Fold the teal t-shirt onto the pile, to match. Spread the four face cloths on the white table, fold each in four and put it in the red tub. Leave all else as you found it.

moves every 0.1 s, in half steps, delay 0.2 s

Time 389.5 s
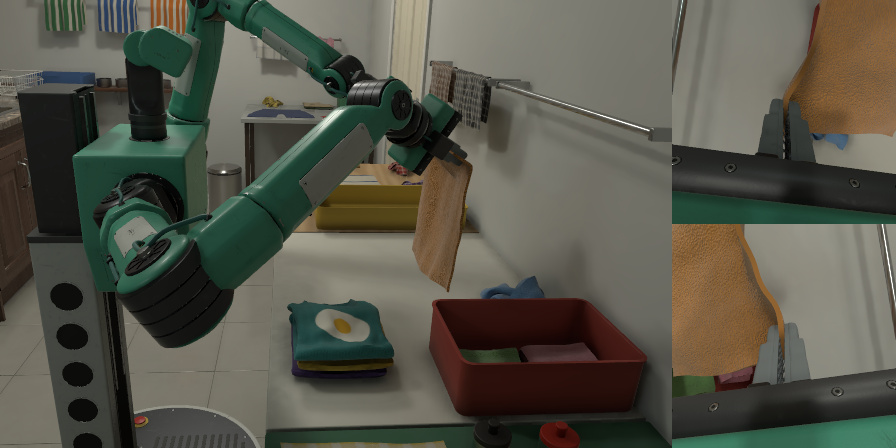C520 R554557477568546557553415506003e458574388 L548557527578546458447585494003e429494591

hold
hold
hold
hold
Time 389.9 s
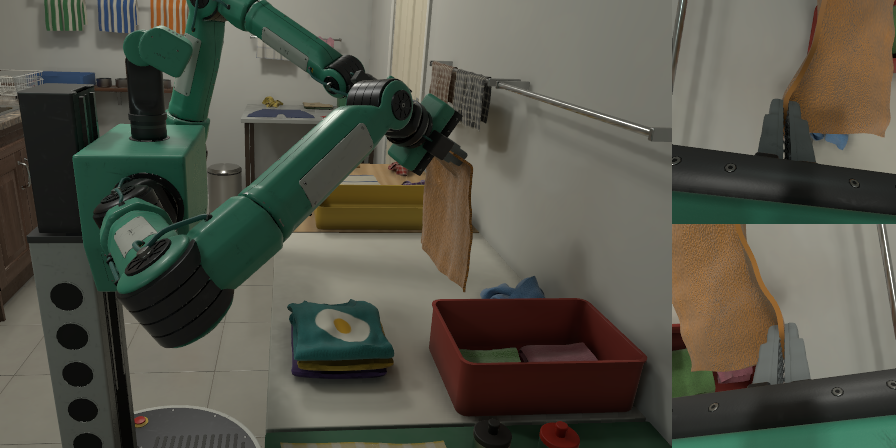C520 R554557477568546557553415506003e458574388 L548557527578546458447585494003e429494591

hold
hold
R500498515499500504500 L502500517501500504500
R505500530498500508500 L506500533500498508500
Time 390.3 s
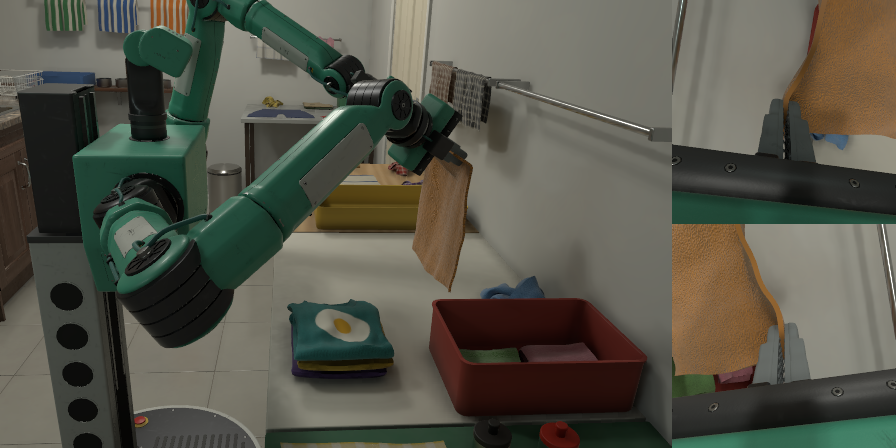C520 R554557477568546557553415506003e458574388 L548557527578546458447585494003e429494591

R510502550497502514500 L510502550501498513500e533508566
R511504561496504517500 L514504559500496515500e541512583
R514504567494504517500 L516504568500496516500e546520594
R515506570494504517500 L515506570501496519500e549530601
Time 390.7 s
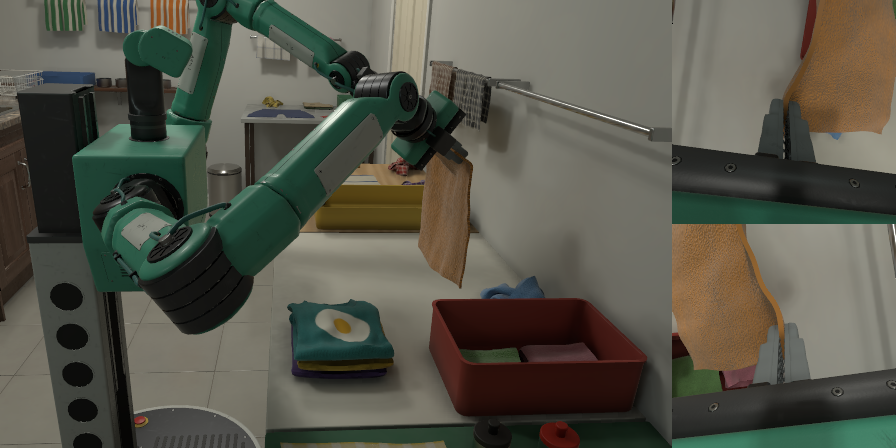C520 R556558485564553555560420507003e467570393 L551558536575553460440580494003e434495604

R515510572496504517500 L515510572501496519500e550538602
R515512572496502516500 L517510572502496517500e548544597
R515514570495502513500 L517512572503498513500e543546589
R515516570496504509500 L515514570504498509500e540550585
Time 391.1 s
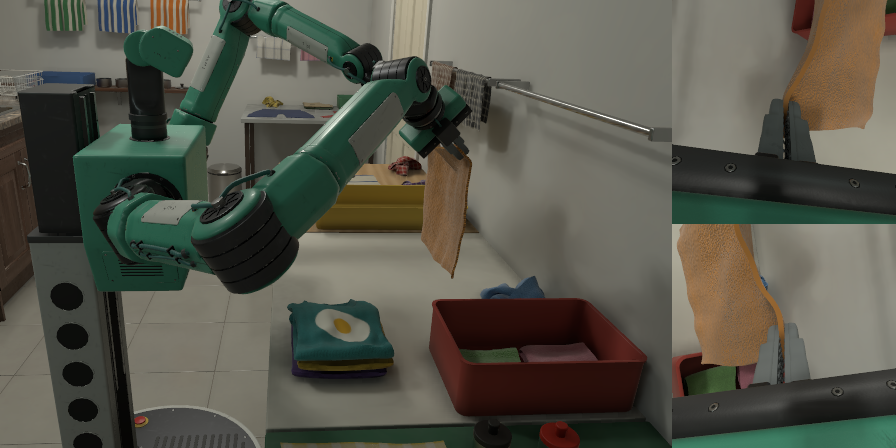C520 R560560500558563552570429508003e478563403 L554560551568563462430571492003e443502626

R515516572496504509500 L515518570502496509500e537554580
R515520570496504509500 L515520570502496509500e535558573
R515524570496504509500 L517522570502496509500e534562570
R515524570494504507500 L517522570504496509500e533562564
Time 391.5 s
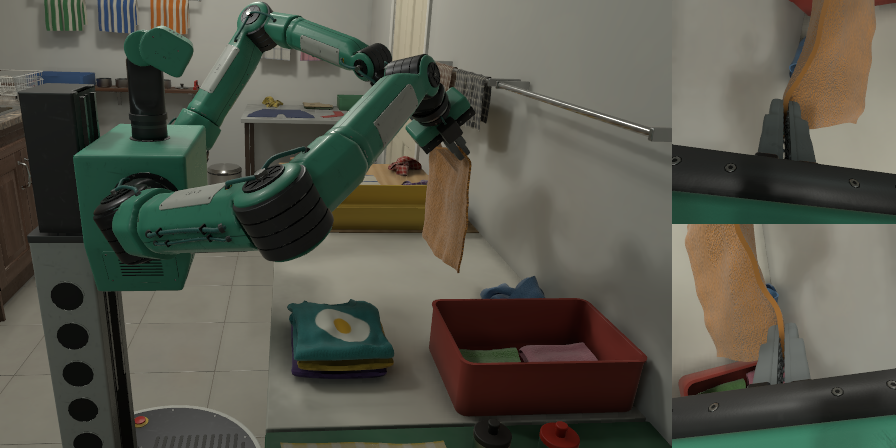C520 R564565515555569548575434508003e488558415 L558565566564568465425566492003e450513643

R514524567494502507500 L516524568504496509500
R514526566496502509500 L516524568502496509500
R515528564496502509500 L515528564502498509500
R515528564496504507500 L517528564504498509500
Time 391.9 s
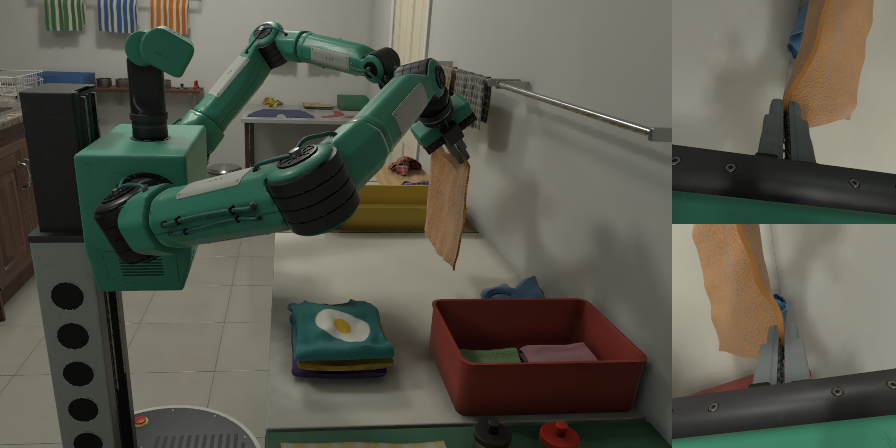C520 R568570529552574544579439509003e496555428 L562570581560573468421561491003e454523654

R515530564497504505500 L517530564504496509500
R515532562497502505500 L515532562502496507500
R514532557497502505500 L514532559502498507500e517544529
R513530553497502505500 L513530553502498507500e518542525
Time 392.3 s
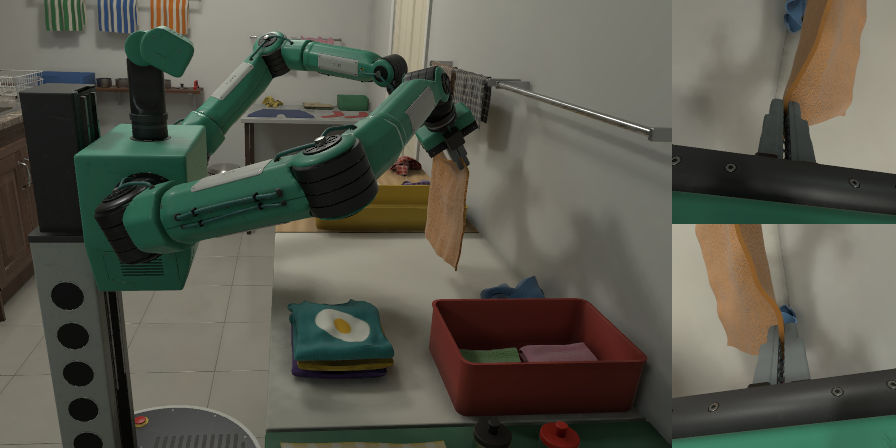C520 R572577543549578540582444509003e502555441 L566577595556577471418556491003e455529660

R510524542497502505500 L512524542503498505500
R505520528 L507516529
R501508513 L502508515
hold
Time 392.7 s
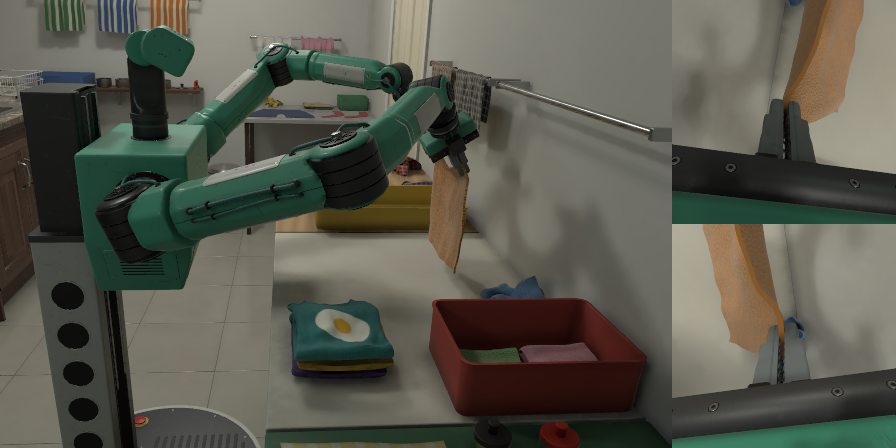C520 R574583553546580538584447510003e506556451 L569583605554580473416553491003e457536665

hold
R497498497
L497498497500500502500
hold
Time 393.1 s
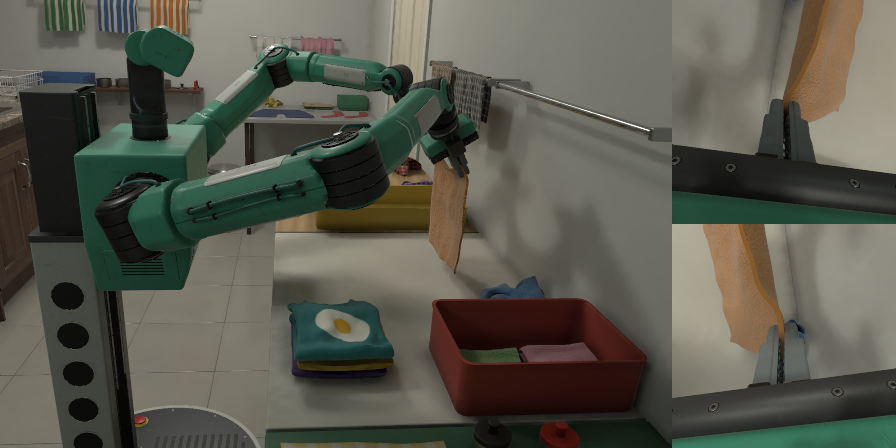C520 R574583553547580538584447509003e506556451 L569584605554580473416554491003e457536665

R499498496
hold
R497498495
hold
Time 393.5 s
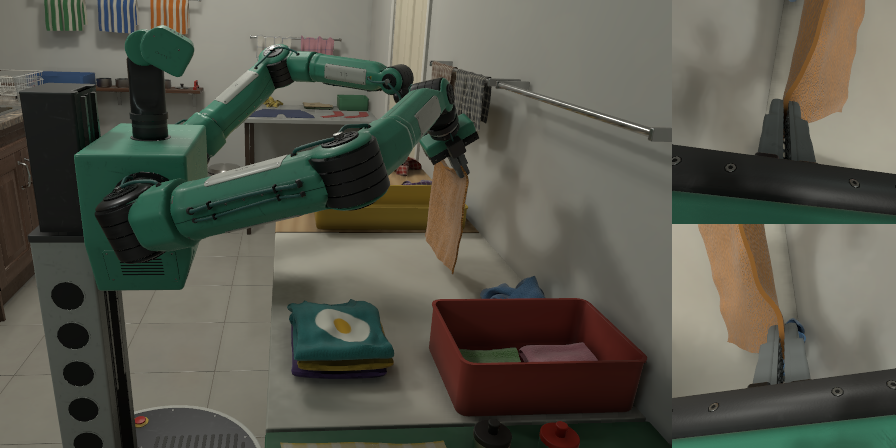C520 R575584553547580538584447509003e506556451 L569584605553580473416553491003e457536665

hold
hold
hold
hold
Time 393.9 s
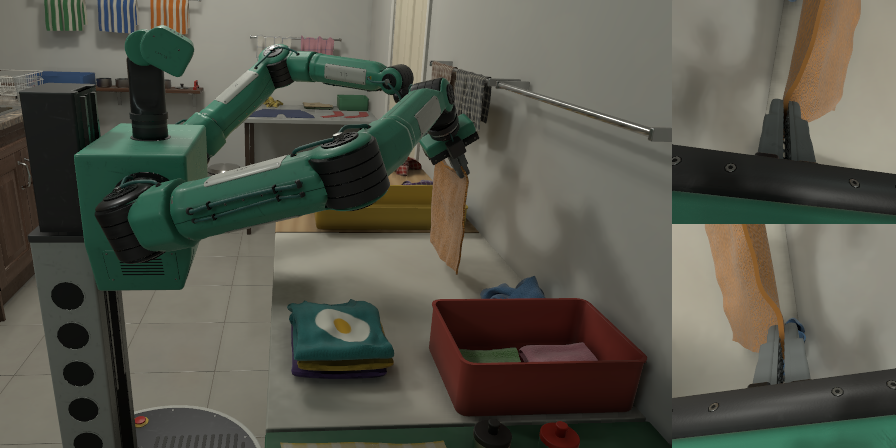C520 R574584552547580538584447509003e506556451 L569584605553580473416553491003e457536665

hold
hold
hold
hold
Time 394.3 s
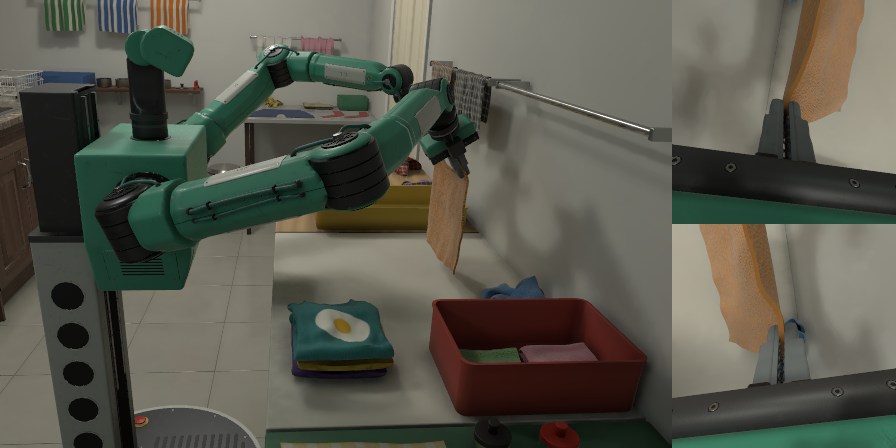C520 R574584552547580538584447509003e506556451 L569584605553580473416553491003e457536665

hold
hold
hold
hold
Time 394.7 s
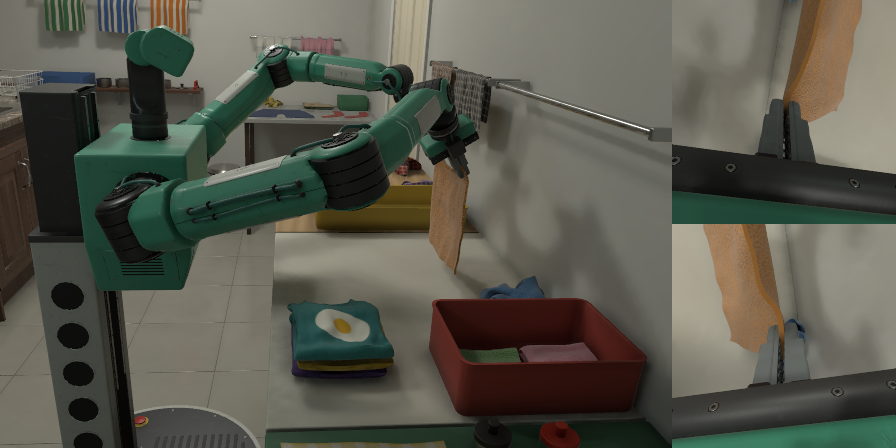C520 R574584552547580538584447509003e506556451 L569584605553580473416553491003e457536665

hold
hold
hold
R497512497500500502500 L496510499502498500500
R495528495499502504500 L494526499
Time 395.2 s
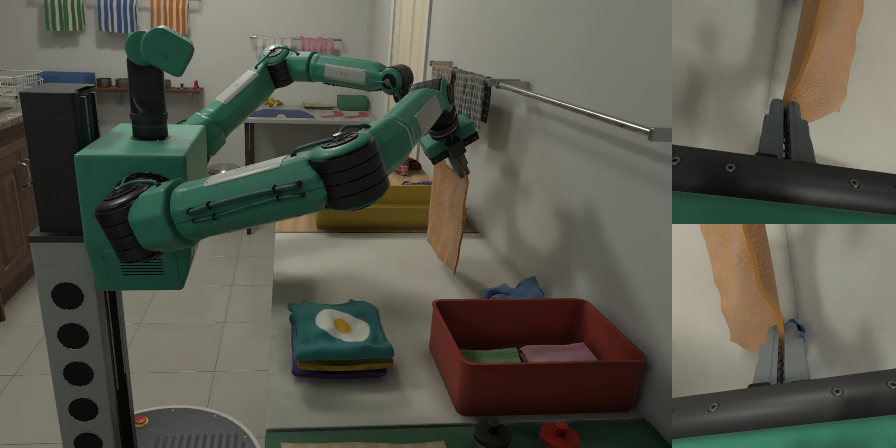C520 R574584553547580538584447509003e506556451 L569584605553580473416553491003e457536665

R491542494497502505500e502512499 L490540498501498502500
R483548496e501512494 L483548496501498504500e508520508
R464550495499500504500 L464550495e499526520
R448546493499500504500 L448546495501500502500
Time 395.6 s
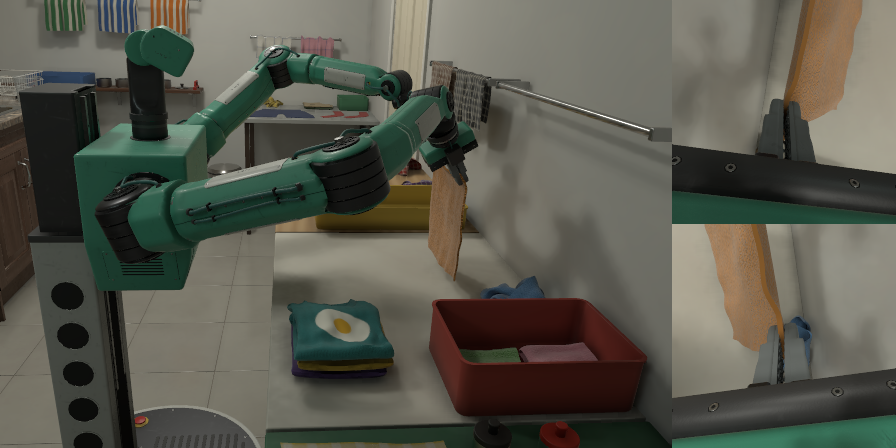C520 R573590552545582536585449510003e506558450 L568590605552581474415552490003e457538666

R438544491499500504500 L440544493501500504500e483518527
R438542491499500504500 L440542493500500506500e488528530
R440542493500500506500 L440542493e486528530
R442540493500500506500 L442540493499500504500e484518523
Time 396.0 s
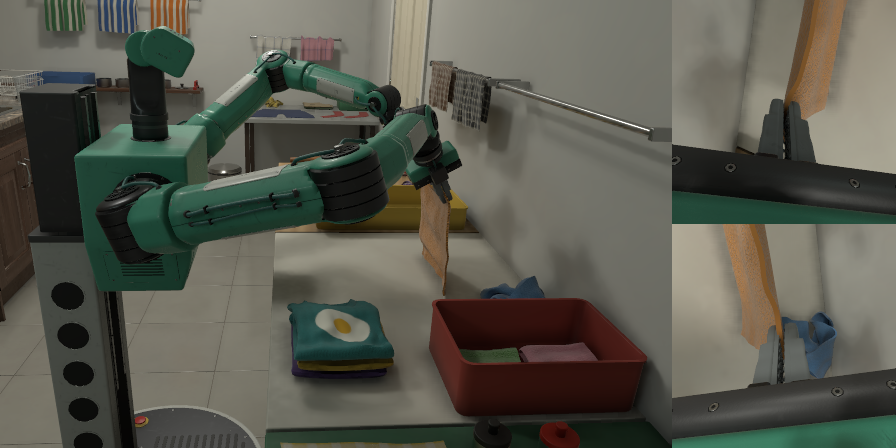C520 R563601551544583536586450510003e505560444 L557600604551582475414550491003e453543673

R438538492499500506500 L440540493499500506500e484518521
R438538491499500506500 L440540493500500506500e487532526
R442542491499500506500 L442542493500500506500e490532524
R444546494498500508500 L444544494499500506500
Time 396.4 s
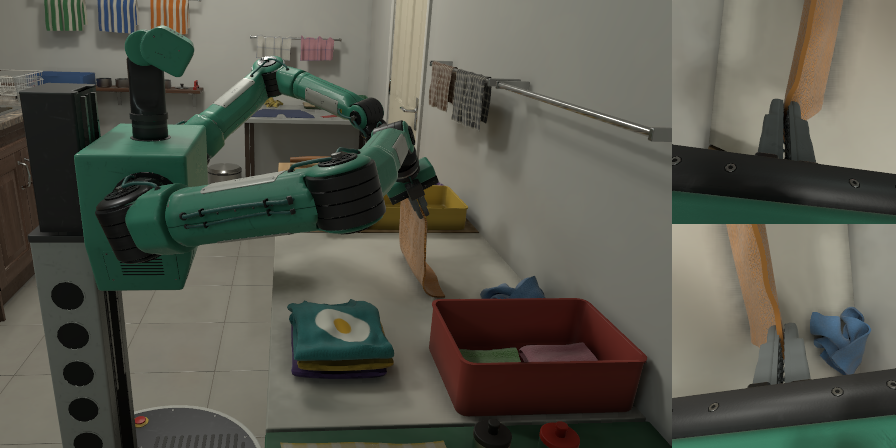C520 R550609549541584535588454510003e504562440 L545610602548584474412547490003e449547678

R444546494500500508500 L446546494498500508500
R444548492500500508500 L446548494500500508500e496530516
R447546491498500508500 L446548492500500508500e497538518
R446548492498500508500 L446550492500500508500
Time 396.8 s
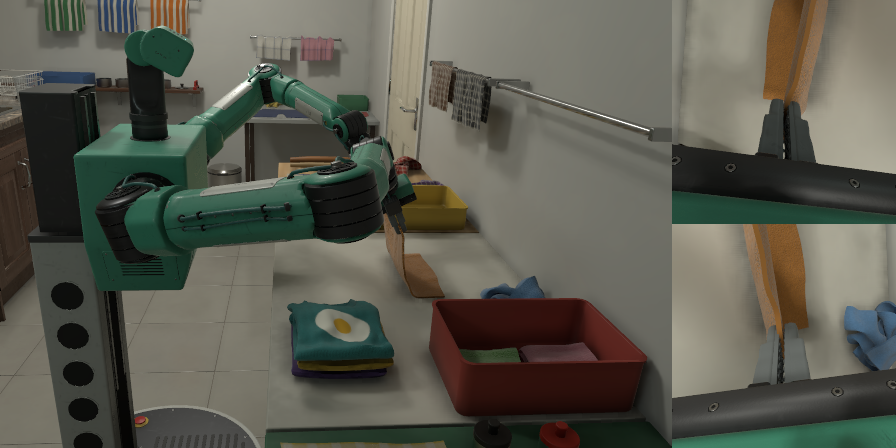C520 R538619548536586535590458510003e504566437 L533620601544586474410543490003e446553683

R446548494500500508500 L448548495500500508500
R446548492500500508500 L448546493500500506500
R444548492498500508500e504516499 L444548492498500508500e497538514
R446546492498500508500e504516501 L444548494498500508500e496546516
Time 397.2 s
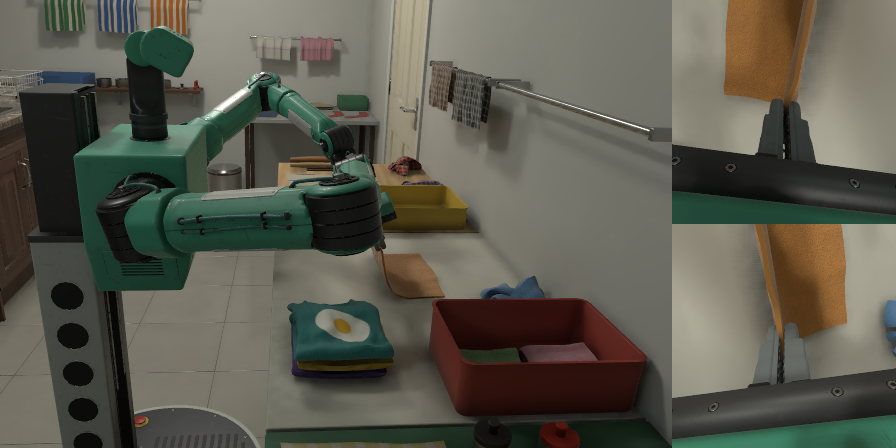C520 R527630547532588535592463510003e505570436 L522630600539588474408538490003e445558686

R444546494498500508500e504520501 L445548496500500508500e497534514
R444548492500500508500e506524501 L444546494500500508500e496522507
R444542492500500506500 L442542491500500508500e496518507
R440538491500500508500 L442538491500500508500e493528513
